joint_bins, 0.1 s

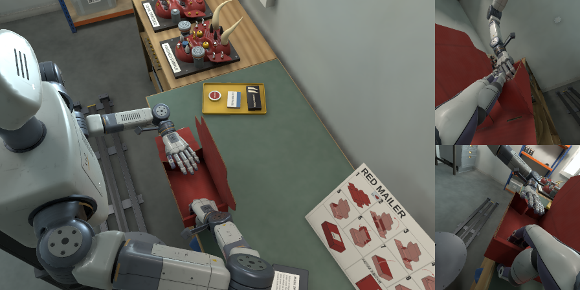R joints 81 32 -139 101 -28 11 97, 347 -75 29, -19 7 -98, 5 100 6, 33, tips 15 26 123, 21 73 125, 4 75 125, -12 79 122, -27 73 109. L joints -7 18 -1 83 92 -82 -91, 355 144 9, -6 -59 -80, -22 79 -57, 28, tips 50 -105 74, 27 -144 96, 4 -153 102, -17 -145 98, -40 -123 85. Torso joints 870. Camera 254 -497 1181, 20 50 -84, 93 -37 0

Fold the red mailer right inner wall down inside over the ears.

128 128 128 128 128 128 128 66 128 130 127 128 128 128 128 128 128 128 128 128 128 129 128 128 128 128 128 128 128 128 77 128 128 128 128 128 128 128 128 128 128 128 128 128 128 128 128
